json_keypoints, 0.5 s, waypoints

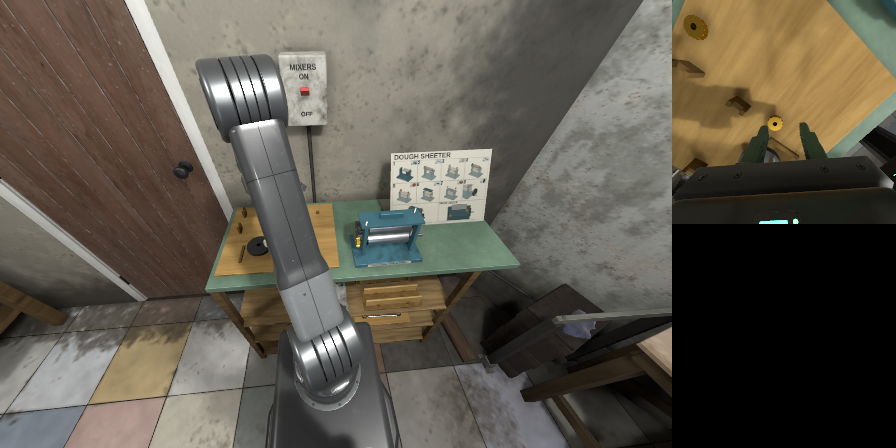R 513 117 86, 0 -1 -100, -72 -69 1, 44. Base. Head -5 44. Camera -87 -6 684, 71 -7 -70, -9 -100 0
{"arm": {"points": [513.5, 118.4, 206.0, 536.1, 139.2, 85.7, 490.0, 95.3, 86.3]}, "base": [0.0, 0.0, 0.000], "head": [-0.092, 0.775]}

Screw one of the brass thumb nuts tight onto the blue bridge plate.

{"arm": {"points": [517.5, 138.1, 194.8, 538.9, 161.2, 74.8, 494.8, 115.3, 74.9]}}
